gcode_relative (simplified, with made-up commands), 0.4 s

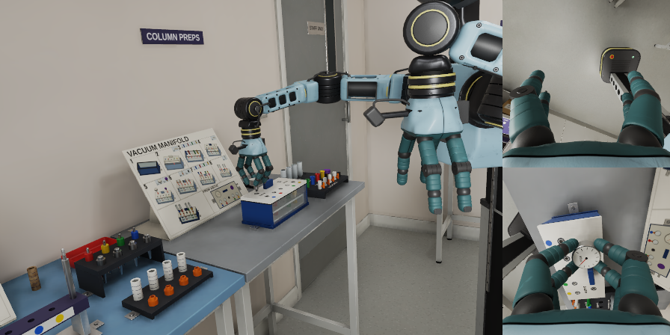R 581 -181 133, 0 0 -100, 76 -64 0, 20, tips 19 -18 129, 19 18 130, -19 19 130, -19 -18 130. L 291 418 265, 0 0 -100, 0 -100 0, 112, tips 19 66 131, 19 -66 131, -19 -66 131, -19 66 131. Base. Camera 510 972 451, 7 -97 -23, -99 -5 -9

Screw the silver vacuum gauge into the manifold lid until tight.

T1 G91 G1 X-0.2 Y-3.0 Z-5.8 A-2.1 B-1.0 C2.3 S5.0
